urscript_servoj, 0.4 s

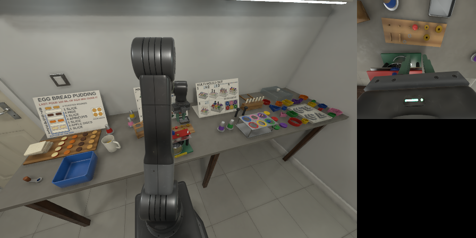R joints 17 33 85 0 62 -27, 506 -202 164, -1 0 -100, 18 -98 0, 32. Torso joints 474. Base. Camera -87 -23 685, 74 -20 -65, -27 -96 0
servoj([0.2922, 0.5748, 1.4884, 0.0015, 1.0841, -0.4714])
rq_move(181)
set_torso([0.474])
set_base([0.000, 0.000, 0.0000])

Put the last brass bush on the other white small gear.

servoj([0.3072, 0.7639, 1.3056, 0.0020, 1.0740, 0.0974])
